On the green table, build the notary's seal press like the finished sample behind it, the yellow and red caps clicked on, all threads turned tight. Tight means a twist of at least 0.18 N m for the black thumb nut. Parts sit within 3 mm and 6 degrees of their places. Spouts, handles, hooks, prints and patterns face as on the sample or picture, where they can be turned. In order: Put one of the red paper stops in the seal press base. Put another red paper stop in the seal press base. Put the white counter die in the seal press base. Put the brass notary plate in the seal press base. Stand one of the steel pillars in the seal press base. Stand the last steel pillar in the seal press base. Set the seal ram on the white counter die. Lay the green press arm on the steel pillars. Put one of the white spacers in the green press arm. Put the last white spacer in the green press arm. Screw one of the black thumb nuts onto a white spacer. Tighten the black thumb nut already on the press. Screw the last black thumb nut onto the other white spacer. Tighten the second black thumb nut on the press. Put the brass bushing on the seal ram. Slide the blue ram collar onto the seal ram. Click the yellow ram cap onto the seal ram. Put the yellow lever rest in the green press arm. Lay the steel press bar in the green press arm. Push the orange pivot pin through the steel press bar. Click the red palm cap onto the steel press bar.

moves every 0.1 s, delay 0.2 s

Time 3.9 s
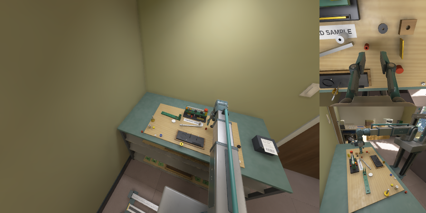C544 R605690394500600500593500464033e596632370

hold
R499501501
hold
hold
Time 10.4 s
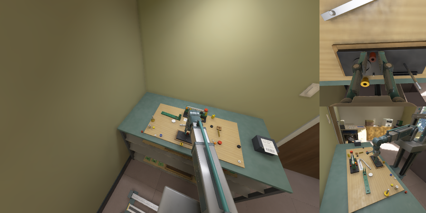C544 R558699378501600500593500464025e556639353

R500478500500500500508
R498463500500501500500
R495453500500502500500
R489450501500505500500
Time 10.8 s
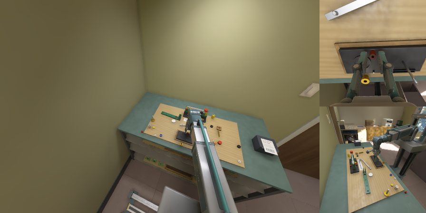C544 R558693378501600500593500464025e556635353

R478459502500509500500
R465474503500514500500
R452489504500520500500
R441500505500524500500
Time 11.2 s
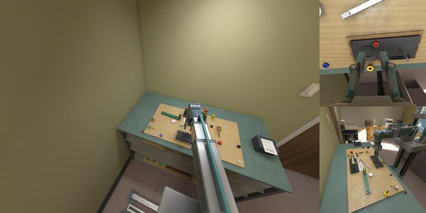C544 R552680378501600500590500457033e551624353

R433506506500528500500
R429509506500529501500
R427510506500530501500
R427510506500530501500
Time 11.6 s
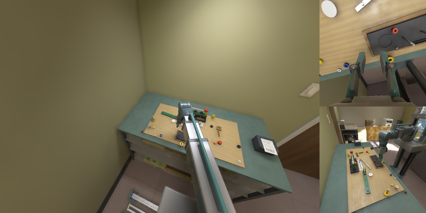C544 R533680380501600500575499434033e535624355

R427510507500530501500
R427510507500530501500
R427510506500531501500
R427510506500531501500
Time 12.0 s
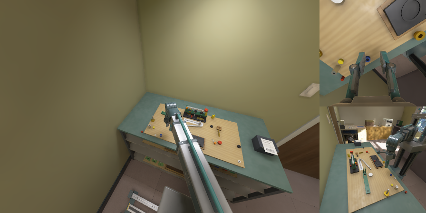C544 R511684382501600500551499414033e516627358

R427509506500531500500
R427509506500530500500
R427510506500530500500
R427512506500530501500
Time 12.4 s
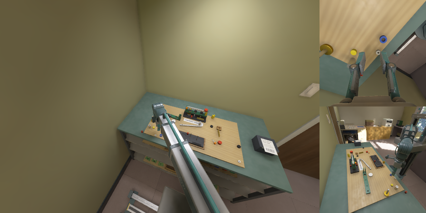C544 R488687384501600499520499402033e497629361

R430516506500529501500
R436521506500527501500
R447523505500522501500
R461520503500517501500
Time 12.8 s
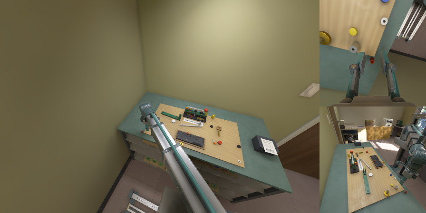C544 R466691385500600499490499401033e478633364

R475514502
R487508501500506500500
hold
R498501500500501500500
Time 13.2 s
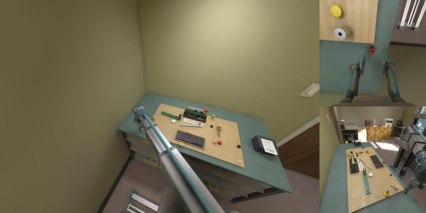C544 R456696386500600499475499403033e469638365

hold
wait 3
R501505500
R502511500
R503519500
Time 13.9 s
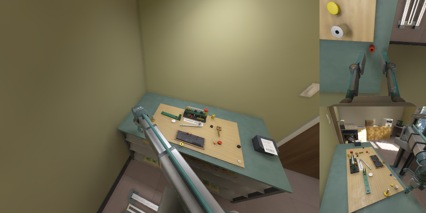C544 R456697386500600499474499403033e469638365

R503524501
R502523501
R501518500
R500511500
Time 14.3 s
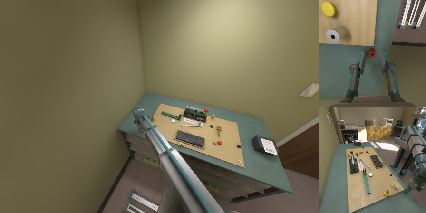C544 R457703386500600499474499403033e469643365

hold
hold
R500501500500500500467
R500500500
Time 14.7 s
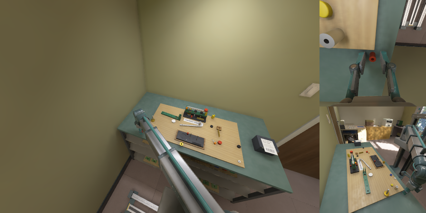C544 R457706386500600499474499403033e469646365

hold
hold
hold
hold
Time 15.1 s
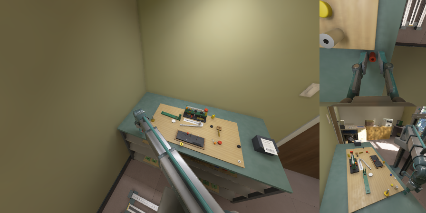C544 R457706386500600499474499403014e469646365

hold
hold
hold
hold
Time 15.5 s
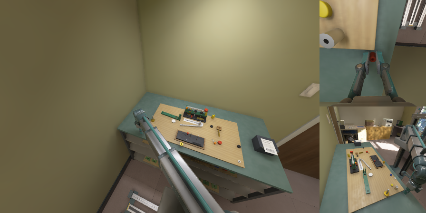C544 R457706386500600499474499403014e469646365

R500494500
R502487499
R508479498
R517476496
R532478492500499500500
R547483488
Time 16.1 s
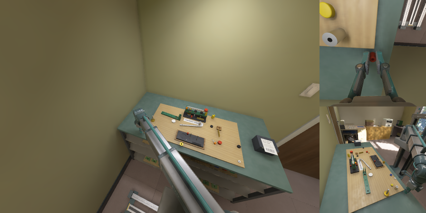C544 R458702386500600499474499403014e471642365

R560488485500499500500
R567491483500498500500
R570492483
R571492482
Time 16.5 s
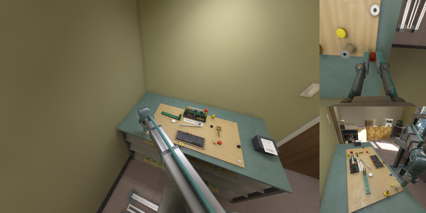C544 R472697383499600499475499403014e486637360

R571492482500499499500
R571492482500498499500
R571492482
R571492482
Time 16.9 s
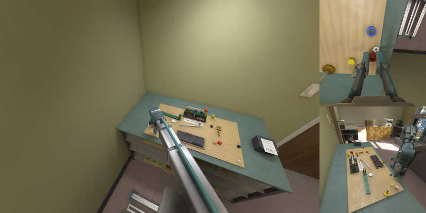C544 R494694377499600499477499403014e505635353

R571493482500499500500
R571493482500498500500
R571493482
R571492483500498499500
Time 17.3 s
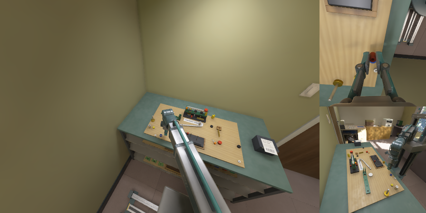C544 R516692372499600499478499402014e524633347

R570493483
R566494484500499499500
R557500485500499499500
R544507488
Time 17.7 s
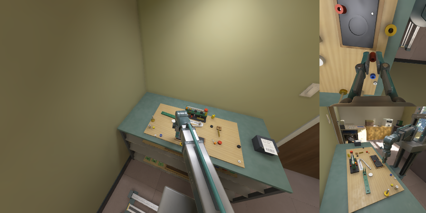C544 R538689367499600499480499402014e542631342

R529514492
R516517496
R507514499
hold
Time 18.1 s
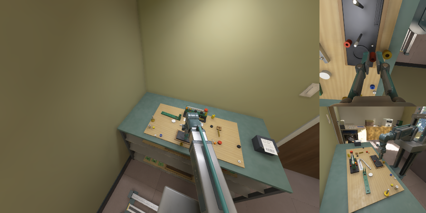C544 R551691364500600500481499402014e551634339

R501503500
hold
hold
hold
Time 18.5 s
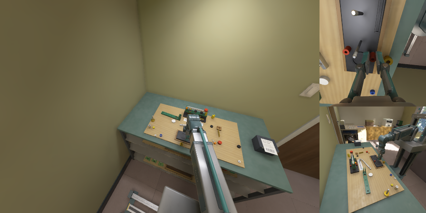C544 R552694363500600500481500402014e551635339

hold
R500503500
R500506500
R500508500
R500509500
R500509500
R500509500
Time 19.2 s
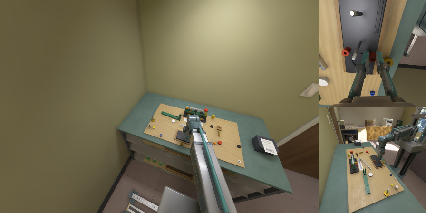C544 R552696363500600499481499402014e551637339

hold
hold
hold
hold
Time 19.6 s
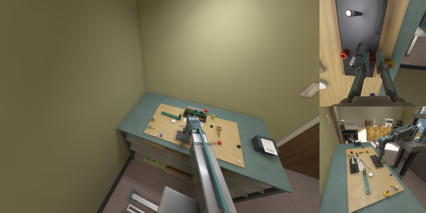C544 R552698363500600499481499402014e551639339

R500501500500500500511
hold
hold
hold
hold
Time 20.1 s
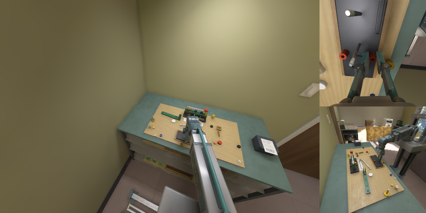C544 R552699363500600499481499402025e551639339

hold
R500496500
R500490500
R500477500
R500462500
R499453502500499500532
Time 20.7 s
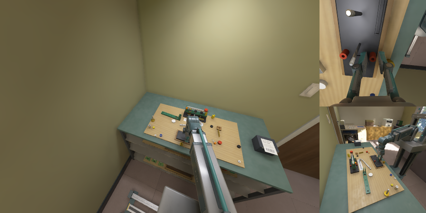C544 R552697363500600500481500402025e551637339

R497453506500497500500
R493465516500492500500
R488482529500487500500
R483499543500480500500
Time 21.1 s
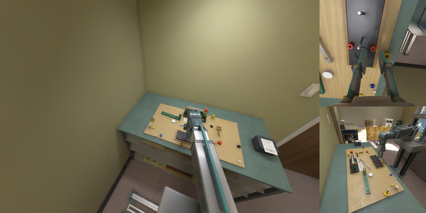C544 R552684364500600500482500402034e551626340

R478511554500475500500
R475518562500472500500
R474522565500471500500
R473523567500470500500
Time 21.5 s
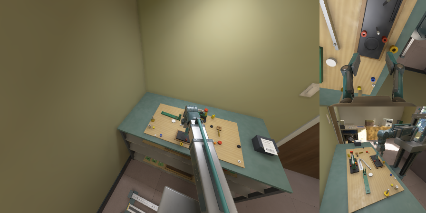C544 R547683377500600500503500400057e546626355

R473523567500469500500
R473522565500470500500
R474521562500471501500
R478518553500476501500
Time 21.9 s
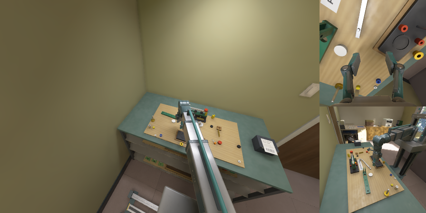C544 R538690397501600499535499406057e539633375

R483514541501481501500
R489509526501488500500
R495505514
R498502506
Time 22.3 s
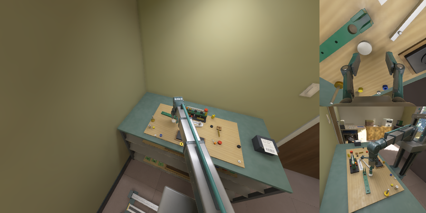C544 R532695413500600499557499418057e533637390

R499501502500499500500
hold
R500500500
hold
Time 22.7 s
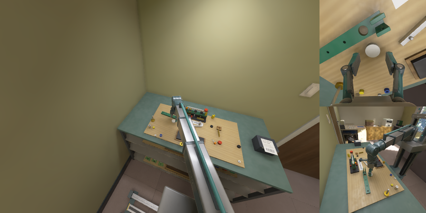C544 R531696416500600500560500420057e533637391

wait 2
R500504500
R500508500
R500515500
R500518500
R500518500
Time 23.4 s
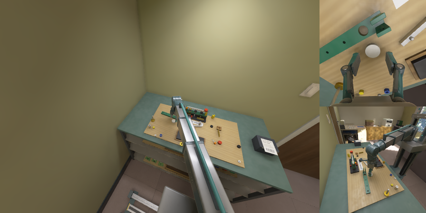C544 R531697416500600500560500420057e533639391

R500514500
R500509500
hold
hold
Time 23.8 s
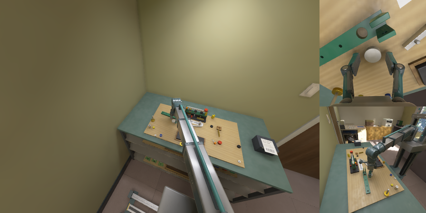C544 R531702416500600500560500420057e533643391

R500501500500500500460
R500500500500500500460
R500500500500500500460
R500500500500500500460
